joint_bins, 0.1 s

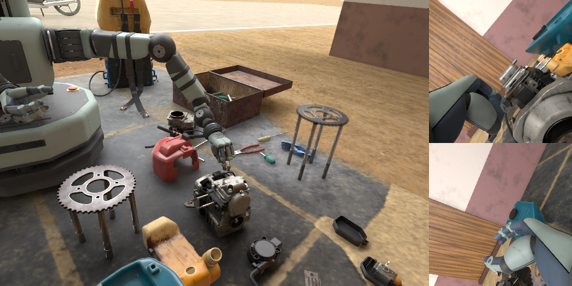R joints 61 8 89 122 -79 62 -64, 473 110 422, 48 83 29, 86 -37 -37, 34, tips 13 16 105, 19 63 105, 6 62 105, -9 34 55. L joints 105 55 -14 69 -59 18 -50, 545 541 159, 57 -1 -82, -82 2 -57, 0, tips 18 -37 68, 15 -40 105, 5 -37 62, -8 -34 56. Torso joints 17. Camera 1103 145 646, -73 46 -51, 50 86 6

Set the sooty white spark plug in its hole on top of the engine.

128 128 128 128 128 128 128 106 128 128 128 128 128 128 128 128 128 128 128 128 142 128 120 141 135 132 128 0 128 128 128 128 128 128 128 128 128 128 128 128 128
